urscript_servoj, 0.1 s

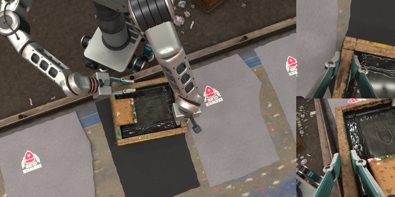R joints 83 -14 -92 63 -72 67 -82, 381 313 75, -45 62 -64, 81 59 0, 26. L joints 144 10 138 114 34 31 -47, 425 590 70, 14 10 -98, 59 -81 0, 26. Torso joints 302. Camera 582 506 1087, -18 -9 -98, -42 91 -1
servoj([1.4462, -0.2442, -1.6069, 1.0994, -1.2495, 1.1621, -1.4277]) # right
rq_move(210) # right
servoj([2.5097, 0.1728, 2.4116, 1.9951, 0.5963, 0.5453, -0.8285]) # left
rq_move(210) # left
set_torso([0.302])

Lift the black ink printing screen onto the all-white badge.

servoj([1.4579, -0.2207, -1.5977, 0.9857, -1.2258, 1.3028, -1.6235]) # right
rq_move(255) # right
servoj([2.4671, 0.0787, 2.4569, 1.9748, 0.6398, 0.5784, -0.7398]) # left
rq_move(255) # left
